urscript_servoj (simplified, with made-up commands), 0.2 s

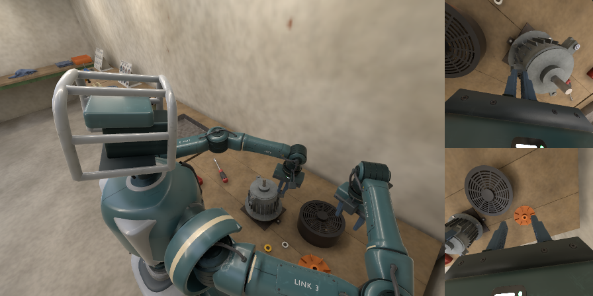R joints 88 63 -81 93 -90 97 -140, 476 -362 253, 0 1 -100, -16 -99 -1, 50. L joints 90 -20 -101 40 -82 93 83, 485 -106 175, -9 16 -98, -40 90 19, 10. Torso joints 447. Base. Camera -29 -423 869, 46 64 -61, 76 -64 -10
right: servoj([1.5442, 1.0985, -1.4145, 1.6271, -1.5673, 1.6962, -2.4511])
right: rq_move(140)
left: servoj([1.5621, -0.3428, -1.7701, 0.7007, -1.4264, 1.6268, 1.4524])
left: rq_move(232)
set_torso([0.447])
set_base([0.000, 0.000, 0.0000])

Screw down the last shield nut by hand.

left: servoj([1.5556, -0.3374, -1.7571, 0.7123, -1.4425, 1.6283, 0.9202])
left: rq_move(236)
